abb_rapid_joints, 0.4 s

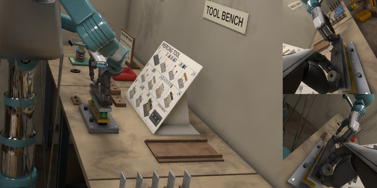R joints 24 56 -66 109 66 -38 -34, 293 -181 972, 0 -1 -100, 27 96 -1, 33, tips 15 23 124, 24 71 125, 6 70 125. L joints 30 27 -70 100 43 -50 -10, 325 9 976, 0 0 -100, -31 95 0, 33, tips 15 -23 124, 23 -70 125, 7 -71 125. Torso joints 549. Base. Camera -370 -1679 1520, 46 83 -31, 89 -44 12
T_ROB_R: MoveAbsJ [24.1,56.1,-65.9,109.4,66.1,-37.9,-33.9], vmax, fine, tool0;
T_ROB_R: g_MoveTo 32.8;
T_ROB_R: Set_thumb [15.1,22.8,124.4];
T_ROB_R: Set_index [23.6,70.8,125.1];
T_ROB_R: Set_middle [6.1,70.4,125.1];
T_ROB_L: MoveAbsJ [30.5,27.2,-69.5,100.0,43.2,-50.1,-9.8], vmax, fine, tool0;
T_ROB_L: g_MoveTo 32.6;
T_ROB_L: Set_thumb [15.4,-22.8,124.3];
T_ROB_L: Set_index [23.5,-70.2,125.0];
T_ROB_L: Set_middle [7.0,-70.7,125.2];
Set_torso [548.6];
Set_base [0.0,0.0,0.0];

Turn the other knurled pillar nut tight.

T_ROB_R: MoveAbsJ [38.6,46.0,-72.5,93.9,92.3,-64.9,-88.0], vmax, fine, tool0;
T_ROB_R: g_MoveTo 31.4;
T_ROB_R: Set_thumb [15.2,24.7,124.4];
T_ROB_R: Set_index [23.5,69.4,125.1];
T_ROB_R: Set_middle [6.1,68.4,125.1];
T_ROB_L: MoveAbsJ [9.2,15.3,-56.1,106.7,-5.9,-68.2,37.4], vmax, fine, tool0;
T_ROB_L: g_MoveTo 31.2;
T_ROB_L: Set_thumb [15.4,-24.7,124.3];
T_ROB_L: Set_index [23.4,-69.6,125.0];
T_ROB_L: Set_middle [6.5,-68.7,125.2];
